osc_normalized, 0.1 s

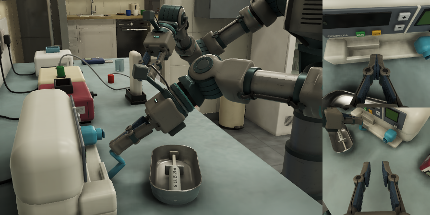R 527 15 1033, 45 65 -62, 80 -60 -5, 24. L 615 261 953, 81 0 -59, 0 -100 0, 0. Base. Camera 640 830 1225, -18 -93 -33, -98 18 0

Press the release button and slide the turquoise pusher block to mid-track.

[0.086, 0.074, -0.072, 0.006, -0.020, -0.068, 0.55, 0.047, 0.009, -0.006, 0.000, 0.000, 0.000, 1.00, 0.000, 0.000, 0.000]
